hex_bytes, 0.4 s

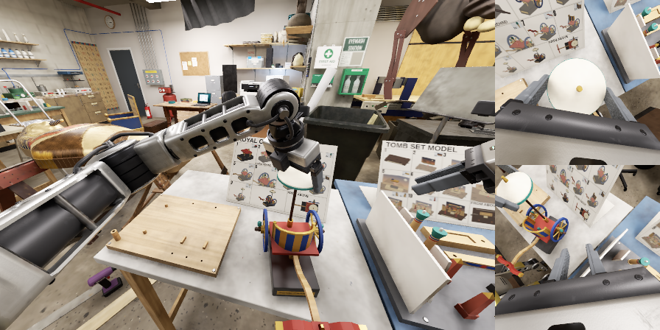R 369 205 283, -41 79 46, 75 0 66, 32. L 126 227 348, 37 89 28, 62 -1 -79, 100. Base. Camera 490, 0 49 87, 100 0 0

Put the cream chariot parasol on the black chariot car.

800800800800800800B517CC8018668008008002DA800800800
